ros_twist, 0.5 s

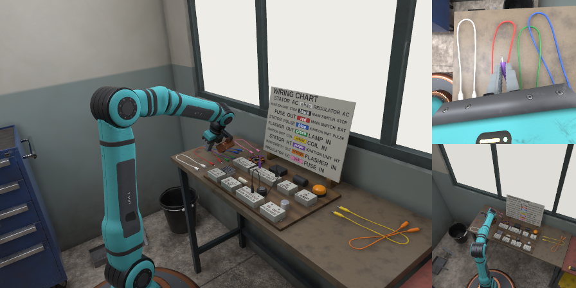R 692 -44 51, 17 49 -86, 94 -33 0, 9. Base. Camera -547 -692 658, 83 40 -39, 40 -91 -10

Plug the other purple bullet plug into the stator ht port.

twist: {linear: {x: -0.024, y: -0.083, z: 0.023}, angular: {x: -0.57, y: 0.16, z: 0.24}}
gripper: {position: 0.000}
cmd_vel: {linear: {x: 0.000, y: 0.000}, angular: {z: 0.000}}
